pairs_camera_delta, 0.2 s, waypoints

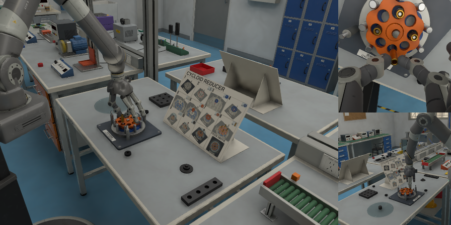R -220 3 1236, 3 88 47, 91 16 -37, 9, tips 0 -18 176, 30 95 176, 0 15 178, -30 96 176. Base. Camera 722, 2 -87 -48

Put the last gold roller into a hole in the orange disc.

position x=+0 y=+2 z=+1 rotation rx=-1.3 ry=+0.4 rz=-0.8 grip=-9 thumb thumb_x=+0 thumb_y=+11 thumb_z=-4 index index_x=+0 index_y=+0 index_z=+0 middle middle_x=+0 middle_y=-17 middle_z=-8 ring ring_x=+0 ring_y=+0 ring_z=+0 | base forward=+0 left=+0 turn_left=+0.0
